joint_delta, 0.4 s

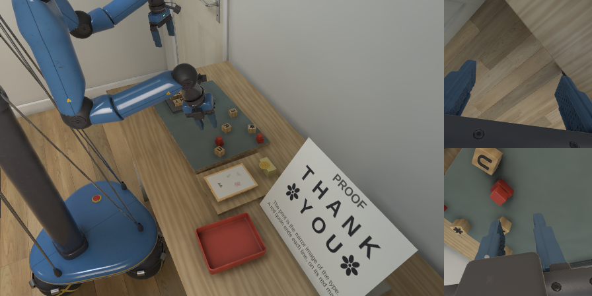R joints 28 -8 117 6 -91 108, 414 -370 96, 31 -5 -95, -66 71 -26, 37. L joints -7 29 82 2 -106 118, 612 143 160, 9 -4 -100, -93 -35 -7, 94. Torso joints 740. Camera -132 -1029 817, 49 52 -70, 73 -68 0

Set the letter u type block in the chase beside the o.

R652539442572479718500
